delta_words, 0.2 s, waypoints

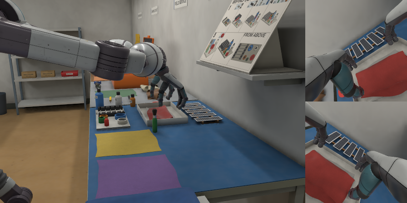R 82 365 1374, -17 98 -3, 96 17 20, 75, tips 21 10 153, 30 106 155, 6 106 154. L 38 366 1571, -17 98 -4, -96 -18 -20, 75, tips 21 -11 154, 30 -106 155, 5 -106 155. Base. Camera 455, 0 25 97, 100 2 0

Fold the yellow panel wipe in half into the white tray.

R left 16 up 25 near 3 tipaway 1 tipright 4 open 1t500500500i500500500m500500500 L left 16 up 24 near 4 tipaway 1 tipright 4 open 1t500500500i500500500m500500500 B500500500
